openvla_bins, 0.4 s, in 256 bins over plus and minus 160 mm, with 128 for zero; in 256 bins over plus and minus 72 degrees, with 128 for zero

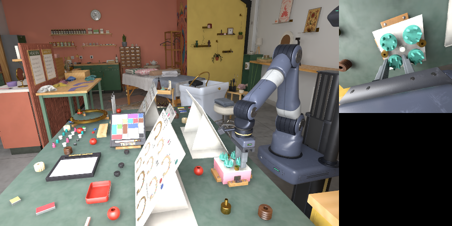R 293 201 864, 3 95 31, -13 -31 94, 37. Base. Camera 547, -3 -95 -31

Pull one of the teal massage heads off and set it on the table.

128 117 125 128 128 128 0 128 128 128
